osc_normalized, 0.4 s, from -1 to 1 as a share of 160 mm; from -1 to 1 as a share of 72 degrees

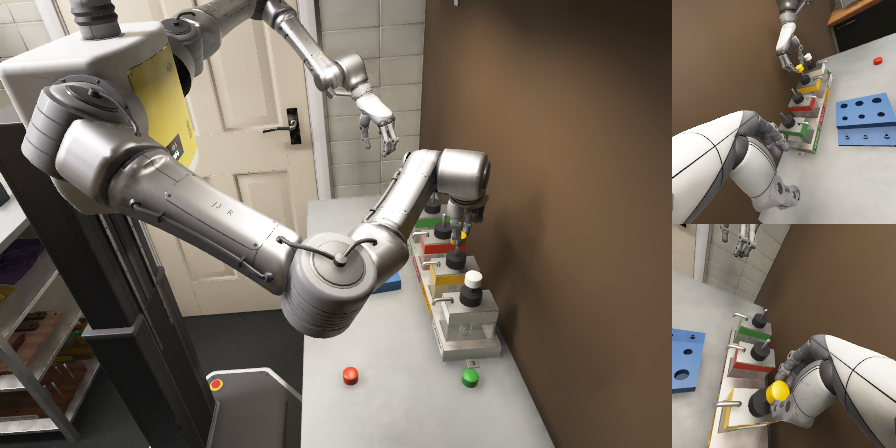R 687 -40 1060, 0 -1 -100, 50 87 0, 25, tips 15 28 134, 26 69 136, 7 69 135, -11 46 60. L 551 345 1099, 0 0 -100, -71 71 0, 52, tips 13 -16 134, 25 -85 136, 7 -85 135, -11 -44 71. Base. Camera 431 -769 1615, -1 82 -57, 100 -3 -7

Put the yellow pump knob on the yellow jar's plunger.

[0.003, -0.003, -0.042, 0.000, 0.000, 0.000, 0.81, 0.000, -0.005, -0.001, 0.000, 0.000, 0.000, 0.000, 0.000, 0.000, 0.000, 0.000, 0.000, 0.000, 0.000, 0.000, 0.000, 0.000, 0.000, -0.01, 0.000, 0.000, 0.000, 0.000, 0.000, 0.000, 0.000, 0.000, 0.000, 0.000, 0.000, 0.000, 0.000, 0.000, 0.000]
